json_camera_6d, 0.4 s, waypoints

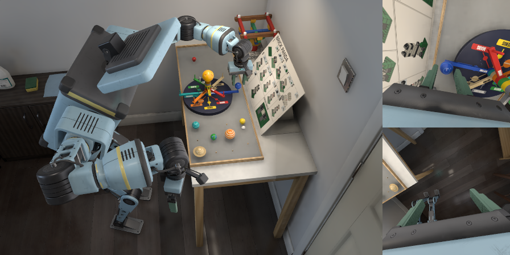R -42 203 1099, 3 63 77, -18 76 -62, 110. L 236 -225 1734, 3 63 77, -99 10 -5, 40. Base. Camera 1299, -3 -63 -77
{"right": {"position": [-0.042, 0.203, 1.099], "rotation": [0.984, 0.122, -0.132, -0.178, 0.764, -0.620], "gripper": 0.110}, "left": {"position": [0.236, -0.225, 1.734], "rotation": [0.105, 0.769, -0.630, -0.994, 0.098, -0.046], "gripper": 0.040}, "base": [0.000, 0.000, 0.000]}

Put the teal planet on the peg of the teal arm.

{"right": {"position": [-0.042, 0.203, 1.099], "rotation": [0.984, 0.121, -0.133, -0.178, 0.764, -0.620], "gripper": 0.110}, "left": {"position": [0.233, -0.307, 1.635], "rotation": [0.105, 0.764, -0.637, -0.994, 0.097, -0.047], "gripper": 0.040}, "base": [0.000, 0.000, 0.000]}
